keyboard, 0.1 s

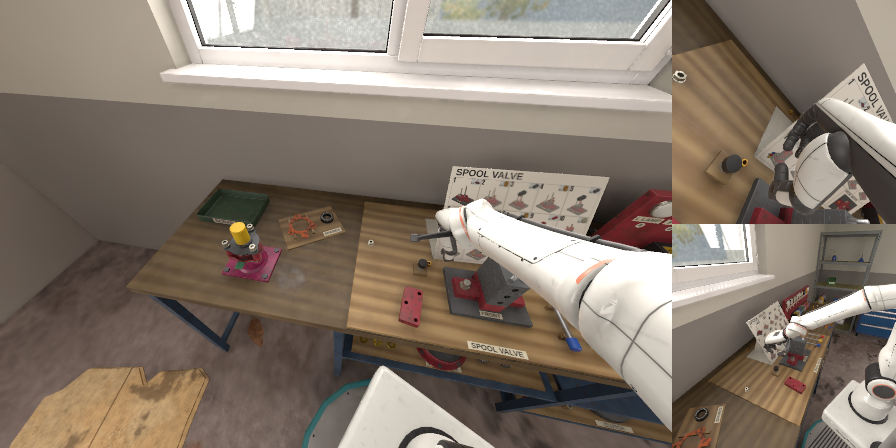R 345 567 432, 26 96 0, 18 -4 98, 11, tips 24 43 154, 25 90 156, 9 61 105, -14 57 94, -30 56 85. Base. Camera 687, 0 73 69, 100 0 0

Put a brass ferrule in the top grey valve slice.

> a1 f5 w1 q3
